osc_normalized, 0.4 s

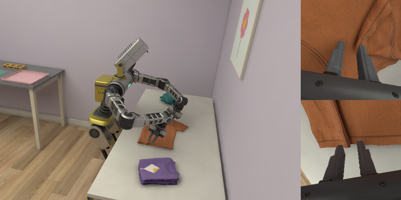R 349 -260 822, -37 1 -93, 93 -1 -37, 22. L 431 37 823, -41 3 -91, -81 44 38, 22. Base. Camera 514 -1608 1735, -13 90 -41, 98 18 8

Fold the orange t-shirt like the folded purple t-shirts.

[0.190, -0.007, 0.114, -0.002, -0.114, -0.006, 0.60, 0.240, 0.004, 0.133, -0.017, -0.156, -0.039, 0.60, 0.000, 0.000, 0.000]
